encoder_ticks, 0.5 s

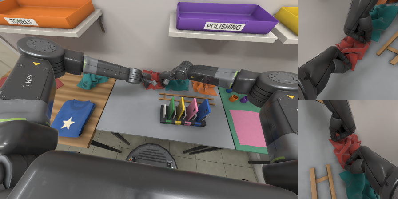R joints 85 24 -104 81 -107 36 -162, 559 -17 17, 0 0 -100, 67 74 0, 0, tips 14 38 125, 17 51 126, 6 45 63, -10 43 56, -22 42 51. L joints 97 30 -122 99 41 -44 83, 537 92 16, 3 -1 -100, -96 28 -3, 0, tips 13 -41 125, 17 -49 125, 6 -45 63, -10 -43 56, -22 -42 51. Torso joints 260. Base. Head 8 54. Camera 97 10 555, 52 8 -85, 14 -99 -1
3019,2322,870,2969,835,2458,201,0,14,38,125,17,51,126,6,45,63,-10,43,56,-22,42,51,3147,2391,664,3176,2516,1547,2988,0,13,-41,125,17,-49,125,6,-45,63,-10,-43,56,-22,-42,51,260,0,0,2048,2139,2663

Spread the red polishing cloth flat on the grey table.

3032,2329,875,2982,842,2471,204,0,16,55,119,20,33,118,6,45,62,-11,43,56,-22,42,51,3164,2399,669,3191,2533,1538,2977,0,17,-59,119,20,-34,118,6,-45,63,-10,-43,56,-21,-41,51,260,0,0,2048,2138,2662
